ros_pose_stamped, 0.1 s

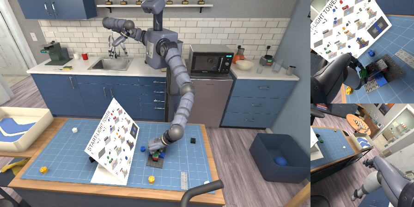R 370 6 448, 0 0 -100, 100 0 0, 96, tips 15 -12 123, 21 106 124, 4 106 125, -13 107 122, -28 104 102. L 369 652 81, 1 1 -100, -80 60 0, 14, tips 15 -26 123, 15 -66 125, 7 -45 63, -10 -43 56, -22 -42 51. Base. Camera 600 1169 819, -33 -75 -57, -91 41 -1
right_pose: {position: {x: 0.3701, y: 0.0060, z: 0.4478}, orientation: {x: -0.707, y: -0.707, z: -0.003, w: 0.001}}
right_gripper: {position: 0.0960}
right_thumb: {thumb_x: 0.0149, thumb_y: -0.0120, thumb_z: 0.1231}
right_index: {index_x: 0.0211, index_y: 0.1057, index_z: 0.1242}
right_middle: {middle_x: 0.0039, middle_y: 0.1063, middle_z: 0.1253}
right_ring: {ring_x: -0.0125, ring_y: 0.1067, ring_z: 0.1216}
right_little: {little_x: -0.0282, little_y: 0.1044, little_z: 0.1022}
left_pose: {position: {x: 0.3687, y: 0.6524, z: 0.0808}, orientation: {x: -0.446, y: 0.895, z: 0.002, w: 0.005}}
left_gripper: {position: 0.0141}
left_thumb: {thumb_x: 0.0147, thumb_y: -0.0265, thumb_z: 0.1234}
left_index: {index_x: 0.0151, index_y: -0.0659, index_z: 0.1250}
left_middle: {middle_x: 0.0065, middle_y: -0.0453, middle_z: 0.0627}
left_ring: {ring_x: -0.0099, ring_y: -0.0430, ring_z: 0.0558}
left_little: {little_x: -0.0216, little_y: -0.0415, little_z: 0.0508}
base: {forward: 0.0000, left: 0.0000, turn_left: 0.000}

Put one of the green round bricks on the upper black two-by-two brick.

right_pose: {position: {x: 0.3733, y: 0.0107, z: 0.4470}, orientation: {x: -0.707, y: -0.707, z: 0.000, w: 0.000}}
left_pose: {position: {x: 0.3680, y: 0.6526, z: 0.0751}, orientation: {x: -0.446, y: 0.895, z: 0.002, w: -0.001}}
left_gripper: {position: 0.0000}
left_thumb: {thumb_x: 0.0185, thumb_y: -0.0583, thumb_z: 0.1107}
left_index: {index_x: 0.0211, index_y: -0.0338, index_z: 0.1110}
left_ring: {ring_x: -0.0100, ring_y: -0.0433, ring_z: 0.0557}
left_little: {little_x: -0.0208, little_y: -0.0407, little_z: 0.0516}
base: {forward: 0.0001, left: 0.0000, turn_left: -0.001}
